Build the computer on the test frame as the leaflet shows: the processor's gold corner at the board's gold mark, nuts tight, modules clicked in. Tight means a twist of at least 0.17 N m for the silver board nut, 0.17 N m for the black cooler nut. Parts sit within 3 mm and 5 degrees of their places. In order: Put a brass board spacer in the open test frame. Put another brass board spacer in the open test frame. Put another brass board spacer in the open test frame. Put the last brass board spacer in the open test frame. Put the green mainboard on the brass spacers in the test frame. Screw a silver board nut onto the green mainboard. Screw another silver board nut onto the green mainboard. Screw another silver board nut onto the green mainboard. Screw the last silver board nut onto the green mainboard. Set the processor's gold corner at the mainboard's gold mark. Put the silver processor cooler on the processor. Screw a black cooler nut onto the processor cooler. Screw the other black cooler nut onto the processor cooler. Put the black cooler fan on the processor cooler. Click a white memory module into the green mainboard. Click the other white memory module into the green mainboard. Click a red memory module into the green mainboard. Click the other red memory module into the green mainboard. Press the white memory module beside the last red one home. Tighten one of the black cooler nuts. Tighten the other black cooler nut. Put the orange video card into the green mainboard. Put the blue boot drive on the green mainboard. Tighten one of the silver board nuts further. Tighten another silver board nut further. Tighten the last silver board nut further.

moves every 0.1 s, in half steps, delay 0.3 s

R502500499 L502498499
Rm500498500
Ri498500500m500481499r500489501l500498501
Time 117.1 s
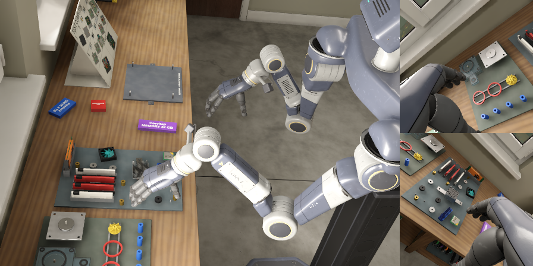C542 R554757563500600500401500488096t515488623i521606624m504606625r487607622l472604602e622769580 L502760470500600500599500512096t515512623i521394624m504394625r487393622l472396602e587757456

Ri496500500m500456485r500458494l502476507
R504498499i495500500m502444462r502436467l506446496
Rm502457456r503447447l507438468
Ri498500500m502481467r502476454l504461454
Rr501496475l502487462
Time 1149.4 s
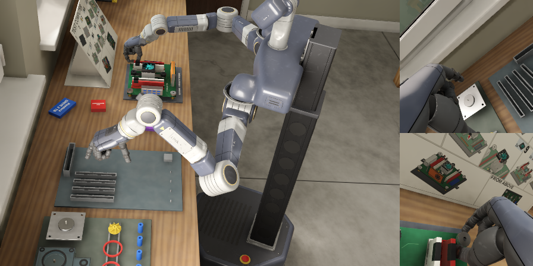C542 R462817715500600500407500536014t516526624i516565625m507545564r490543556l478542551e562762730 L465764506499600499600501500072t515513623i515394623m506457574r490460566l479461559e548764495

Rm499500502r500499505
Rt498500500m500500502l501499504
Rm500500502r500500502
hold
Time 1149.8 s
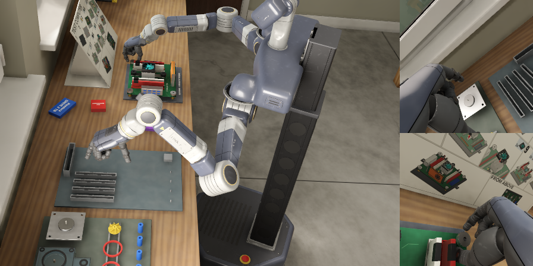C542 R462817715500600500407500536019t516523624i515570625m506543572r490541563l478539556e562762730 L465764506499600499600501500072t515513623i515394623m506457574r490460566l479461559e548764495

Rt499501501r500500501
Rm500501501
hold
R502500503t499501500
Rt499501500
Rt499502499
hold
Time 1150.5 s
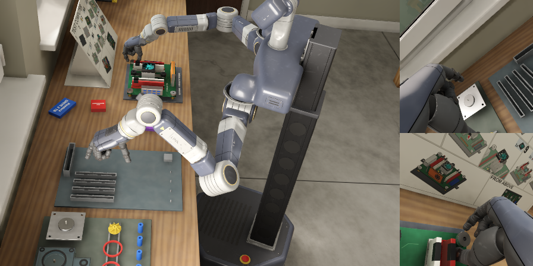C542 R462817715500600500407500536018t515523625i515570625m506543574r490540566l479539559e562762730 L465764506499600499600501500072t515513623i515394623m506457574r490460566l479461559e548764495

hold
Rt500501500
hold
hold
Rt501500500
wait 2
Rt501499500
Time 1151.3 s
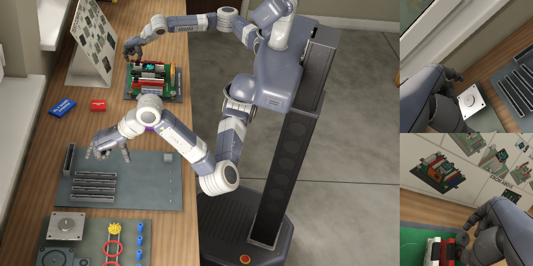C542 R462817716500600500407500536017t515524624i515570625m506544574r490540566l479539559e562762730 L465764506499600499600501500072t515513623i515394623m506457574r490460566l479461559e548764495

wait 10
Rt501499500
hold
hold
R502470496500494500500t500495500i500503500e498482501
R502438489500488500500t500494500e499470503
R504426466501480502500t500496500i500503500e502468503
R507434438500472500500t500499500e497472499
R506454416500470500500t500501500e488482493
R508476403500470500500e481490489
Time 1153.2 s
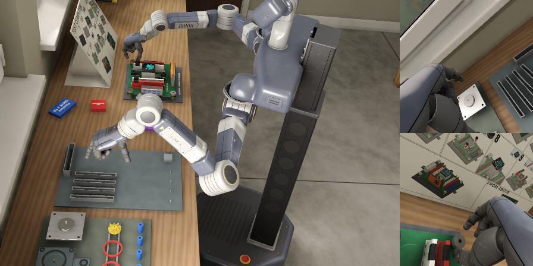C542 R462808714500600500405500530023t515520624i515572626m506544575r490540566l479539559e563757731 L464764507499600499600501500072t515513623i515394623m506457574r490460566l479461559e548764495

R507490399497470499500e474500483
R507496399499468498500e473506482
R509500398500468500500e468500478
R507506399500470500500
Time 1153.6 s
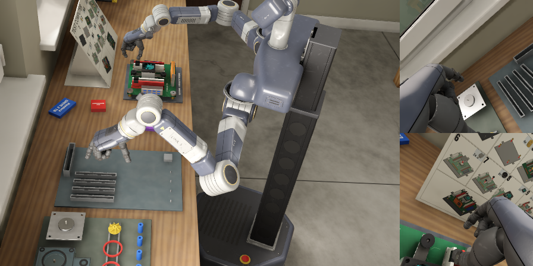C542 R463800694500600501400500507023t516520624i515573626m506544575r490540566l479539559e559754729 L465764506499600499600501500072t515513623i515394623m506457574r490460566l479461559e548764495

R507518406498470501500
R508538418498472501500
R505550451500478500500e483530482
R503552479500484500500e493528490
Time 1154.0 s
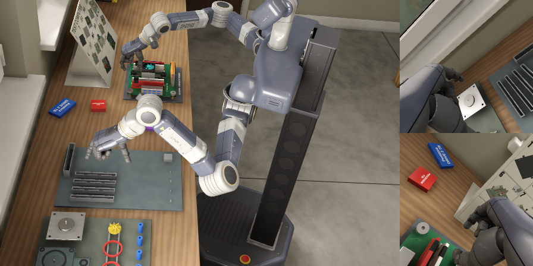C542 R464801671500600501401500483023t516520624i515573626m506544575r490540566l479539559e552756723 L464764506499600499600501500072t515513623i515394623m506457574r490460566l479461559e547764495

R502534496498492501500e502516499
Re499506498
hold
hold
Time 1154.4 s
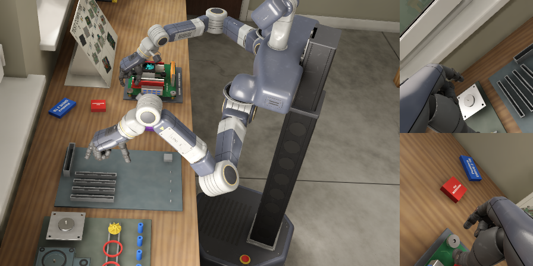C542 R465811661500600501405501468023t516520624i515573626m506544575r490540566l479539559e550761721 L464764506499600499600501500072t515513623i515394623m506457574r490460566l479461559e548764495

hold
hold
R504498502
R504496502
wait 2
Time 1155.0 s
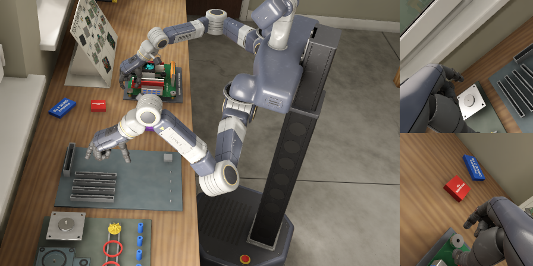C542 R465812662500600500405500468023t516520624i515573626m506544575r490540566l479539559e550761721 L464764506499600499600501500072t515513623i515394623m506457574r490460566l479461559e548764495

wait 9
Ri500499500
Rt500501500i500498500
Rt500512498i501488498m500500498r500500499l500501499
Rt500504500i500496500m500500499r500499500l500501500
Rt500511498i501489498m500500499r500500499
Rt502521494i503480493m500500497r500500497l500500498
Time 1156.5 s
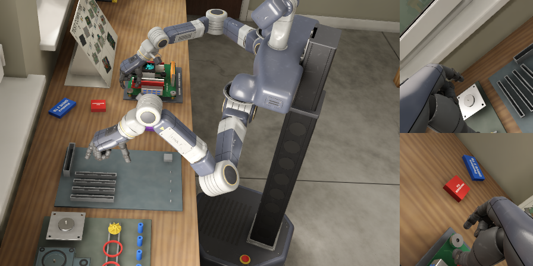C542 R465811662500600500405500468022t516521624i515572626m506544575r490540566l479539559e550761721 L464764506499600499600501500072t515513623i515394623m506457574r490460566l479461559e548764495

Rt499497501i499503501m500500501r500500501l500500501
R503506501r500500501
R503516501i498515504
R504522502t500494501
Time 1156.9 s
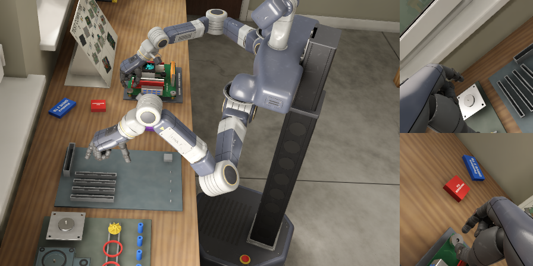C542 R465811662500600500405500468000t516538621i517554621m506544572r490540564l478539558e550761721 L464764506499600499600501500072t515513623i515394623m506457574r490460566l479461559e548764495

R504522502
R503514501
hold
hold
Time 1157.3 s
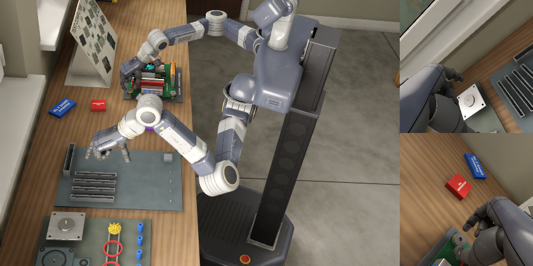C542 R465815662500600500405500468016t515525624i515568626m506544574r490540566l478539560e550764721 L464764506499600499600501500072t515513623i515394623m506457574r490460566l479461559e548764495

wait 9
Rt500503500i500497500
R500500500t500506500i500495500
Ri500495500
Rt500505500i500495500
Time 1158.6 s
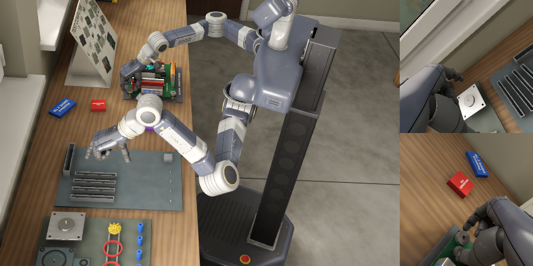C542 R465816662500600500405500468016t515525624i515568626m506544574r490540566l478539560e550764721 L464764506499600499600501500072t515513623i515394623m506457574r490460566l479461559e548764495

Rt500499500i500494500
Rt500501499i500498499
Rt501516495i502485495m500500499r500500499l501500498
Rt503530489i505474488m500500497r500500497
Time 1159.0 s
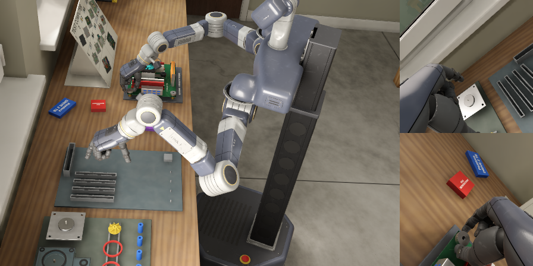C542 R465817662500600500405500468010t515528625i515563626m506544574r490540566l478539560e550764721 L465764506499600499600501500072t515513623i515394623m506457574r490460566l479461559e548764495

R503498501500508500500l501500497
R501496502500516500500i505475489m500500497r500500497
R501496502500518500500m500500497r500500497l501500497
R501498502500518500500t506530488i505473488m500500497r500500497
R501498502500518500500t507533486i506470486m500500497r500500497l500500498e491488494
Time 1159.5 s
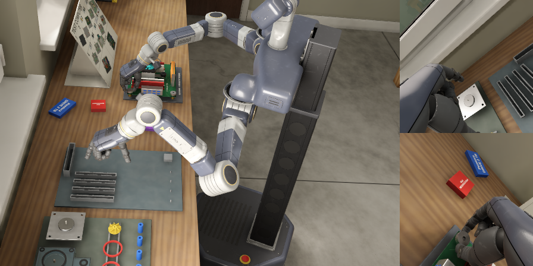C542 R465817661500600500404500472008t513530624i515561625m507544572r490540563l479539557e550764720 L464764506499600499600501500072t515513623i515394623m506457574r490460566l479461559e548764495

R502498503500516500500t509537483i507467483m500500497r500500497l500500498
R501498502500510500500t509538482i506466482m500500497l500500498
Rt510538482m500500497r500501498l500501498
Rm500500497l500501498
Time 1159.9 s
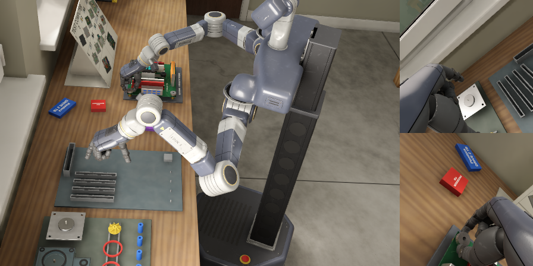C542 R465817661500600500401500485008t511530624i516561625m507544568r490540560l479540555e549762720 L465764506499600499600501500072t515513623i515394623m506457574r490460566l479461559e548764495

hold
Rt511538482m500501498r499501499l500501499
hold
hold
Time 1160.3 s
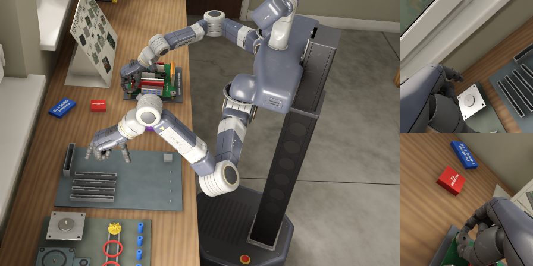C542 R465817661500600500401500488007t511530624i517561625m507544564r491541558l479541552e548762719 L465764506499600499600501500072t515513623i515394623m506457574r490460566l479461559e548764495

Rt512538481r500501499l500501499
hold
R502498503501502502500
R501498502501506502500
R501498502500510500500
R501496502500512500500t512538482r500501499
R501496502500514500500
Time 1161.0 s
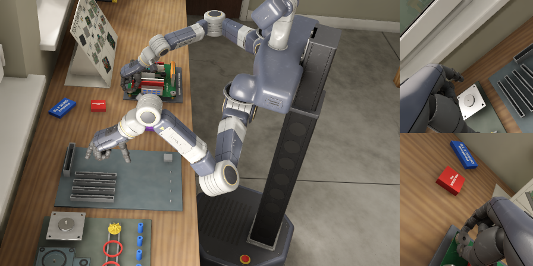C542 R465817662500600500401500489008t512530624i517561625m507545563r490542556l478542551e548762719 L464764506499600499600501500072t515513623i515394623m506457574r490460566l479461559e548764495

R503498501500514500500
R503498501500514500500
R503498501500510500500t513538481i506467482
hold
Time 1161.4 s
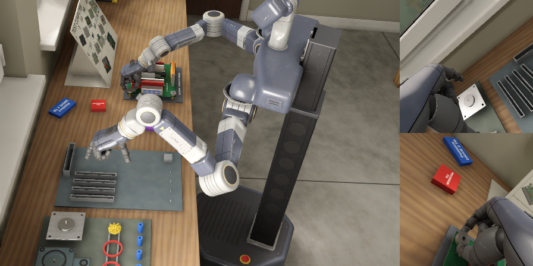C542 R465817662500600500400500499008t512530624i517561625m507545563r490543556l478542551e547762718 L464764506499600499600501500072t515513623i515394623m506457574r490460566l479461559e548764495

hold
hold
hold
hold
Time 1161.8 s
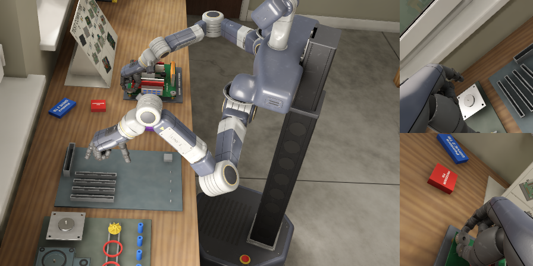C542 R465817662500600500400500502008t513530624i516561625m507545563r490543555l478542551e547762718 L464764506499600499600501500072t515513623i515394623m506457574r490460566l479461559e548764495

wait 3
Rt514539481i507467483
hold
hold
R503498501500510500500
R502496499498516501500
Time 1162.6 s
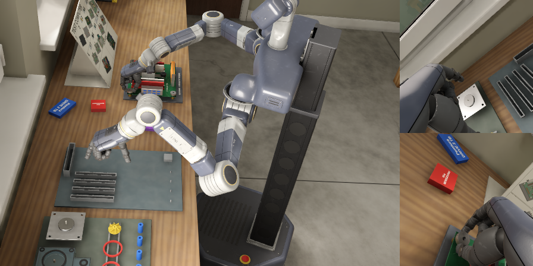C542 R465817662500600500400500502008t514530624i515561625m507545563r490543555l478542551e547762718 L464764506499600499600501500072t515513623i515394623m506457574r490460566l479461559e548764495

R502498499498518501500
R503498498500520500500
R503498501500520500500
R503498501500518500500e487490487
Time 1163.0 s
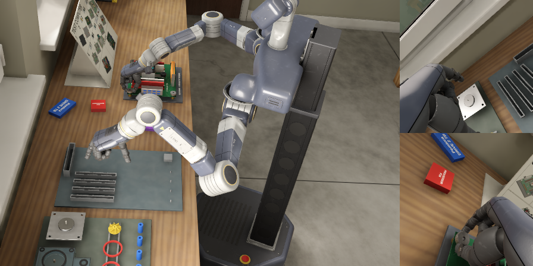C542 R465817662500600500401500511008t515530624i515561625m507545563r490543555l478542551e546763717 L464764507499600499600501500072t515513623i515394623m506457574r490460566l479461559e548764495

R503496501501512502500
hold
R503498501
hold
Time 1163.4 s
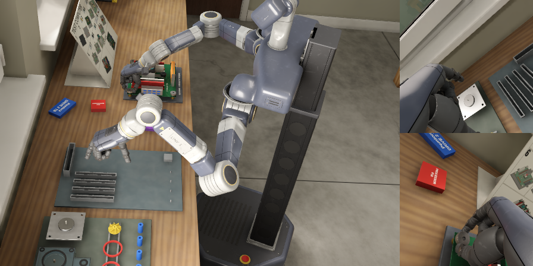C542 R465817662500600500403500522008t514530624i515561625m507545563r490543555l478542551e544761715 L464764506499600499600501500072t515513623i515394623m506457574r490460566l479461559e548764495

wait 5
R503498501500504500500
R503498501500510500500
R503498501500518500500
R503498501500520500500
R503498501500520500500
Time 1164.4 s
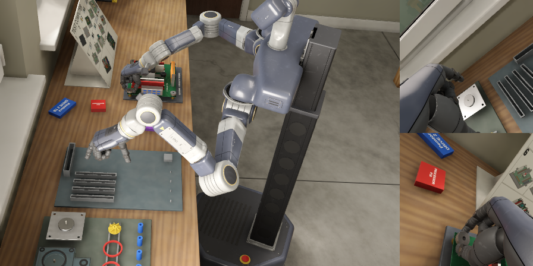C542 R465817662500600500403500525008t514530624i515561625m507545563r490543555l478542551e544761715 L464764506499600499600501500072t515513623i515394623m506457574r490460566l479461559e547764495

R503498501500520500500
R503498501500518500500
R503498501500512500500
hold
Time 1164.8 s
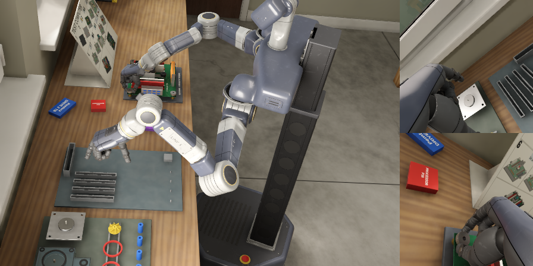C542 R465817662500600500408500538008t513530624i516561625m507545563r490543555l478542551e542762712 L464764506499600499600501500072t515513623i515394623m506457574r490460566l479461559e547764495

Rt516539481i507467483
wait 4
Rt517539480
hold
hold
R503498501500504500500
R508498504501508497500t493524488i507465481
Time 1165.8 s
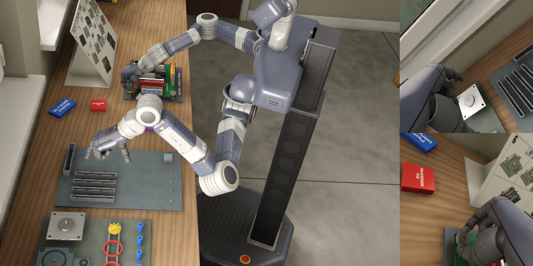C542 R465817662500600500409500542008t513530624i516561625m507545563r490543555l478542551e541762711 L464764506499600499600501500072t515513623i515394623m506457574r490460566l479461559e547764495

R515496497499506498500t490502502
R517496496500504500500t491499503i506471483
R517496496500504500500t492501501i506470482
hold
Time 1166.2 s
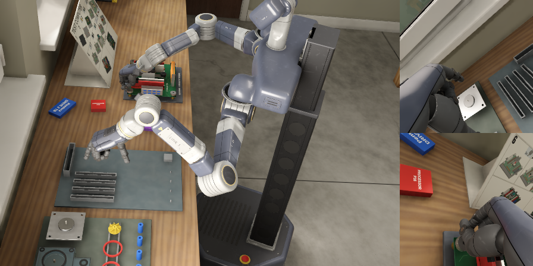C542 R463817662500600500411500545000t528564609i517554623m507545563r490543555l478542551e540762710 L464764507500600499600500500072t515513623i515394623m506457574r490460566l479461559e548764495

R515498497501500497500i507469482
hold
Rt492495504i505475486m500501498r499501499l500501499
R506496501500500500500t491488508i503482491m500501497r499501498l500501498
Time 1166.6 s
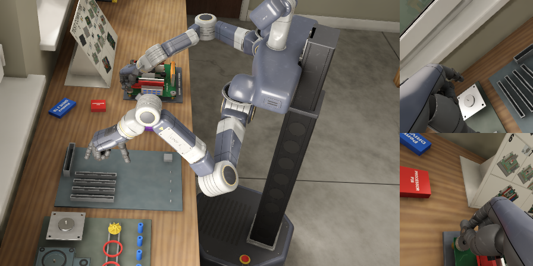C542 R463817662499600500412499547000t527564610i517554624m507545563r490543555l478542551e540762710 L464764506499600499600501500072t515513623i515394623m506457574r490460566l479461559e548764495

Rt490481511i501490495
Rt489475512i498500499m500501498r500501498l500501498
Rt486474512i495504500m500500501r500500501l500499501
R506500501500500500500t491480507m500498504r500499503l501498503
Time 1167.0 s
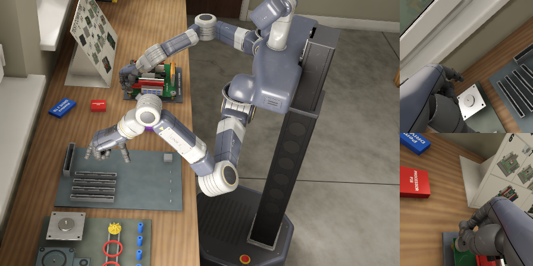C542 R463817662499600500412499548000t530560613i520553623m507546560r489544554l478543549e540762709 L464764507499600499600501500072t515513623i515394623m506457574r490460566l479461559e548764495

Rt492494502i501488494m500498506r500498505l501497505
R510500501t495508495i505474487
R510496501t495507496i504477488l501500501
R509488499t492493502i501493496m500499503r500500502l501500502
